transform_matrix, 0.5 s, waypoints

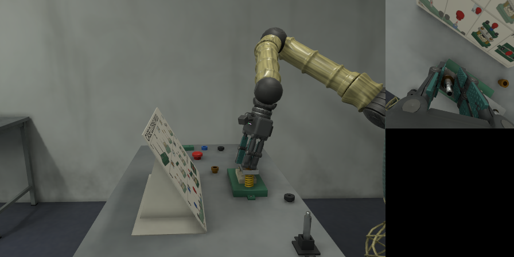R 643 -116 115, 30 6 -95, 18 -98 -1, 29. Camera 946 785 439, -14 -96 -22, -99 15 -2
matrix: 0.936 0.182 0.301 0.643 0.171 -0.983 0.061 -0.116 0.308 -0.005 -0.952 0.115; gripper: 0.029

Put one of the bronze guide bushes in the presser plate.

matrix: 0.937 0.182 0.299 0.642 0.174 -0.983 0.055 -0.117 0.304 0.001 -0.953 0.114; gripper: 0.046
